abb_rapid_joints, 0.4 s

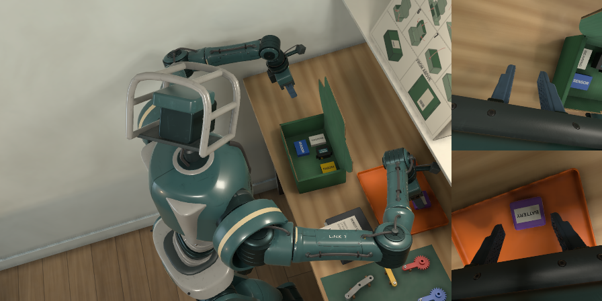R joints 80 36 -98 84 62 -71 79, 576 -215 53, 31 -14 -94, -39 -92 1, 70. L joints 52 58 -51 104 72 -86 18, 489 294 122, 22 -13 -97, -34 -94 5, 35. Torso joints 399. Base. Camera -161 -821 1591, 19 57 -80, 85 -50 -16
T_ROB_R: MoveAbsJ [79.8,35.8,-97.6,84.1,62.4,-71.2,78.9], vmax, fine, tool0;
T_ROB_R: g_MoveTo 70.3;
T_ROB_L: MoveAbsJ [52.4,58.5,-50.6,103.9,71.6,-85.6,17.6], vmax, fine, tool0;
T_ROB_L: g_MoveTo 34.7;
Set_torso [398.6];
Set_base [0.0,0.0,0.0];

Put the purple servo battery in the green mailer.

T_ROB_R: MoveAbsJ [77.6,33.9,-97.7,79.0,61.6,-68.9,78.4], vmax, fine, tool0;
T_ROB_L: MoveAbsJ [52.4,58.5,-50.6,104.0,71.6,-85.6,17.6], vmax, fine, tool0;
